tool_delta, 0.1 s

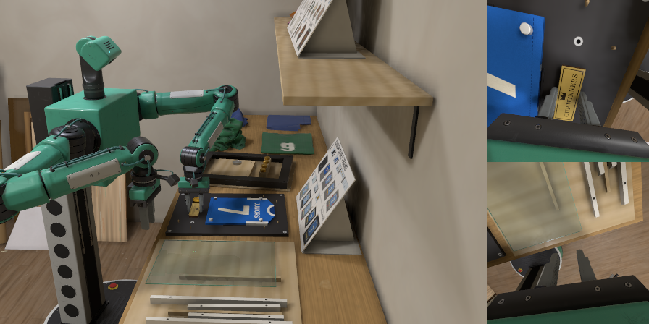R -271 631 1168, 0 100 1, -19 1 -98, 30. L -187 806 1596, 0 100 0, -100 0 4, 35. Base. Camera 831, 0 36 93, 100 1 0

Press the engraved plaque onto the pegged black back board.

R500500499500500500500 L500499500500500500513 B500500500
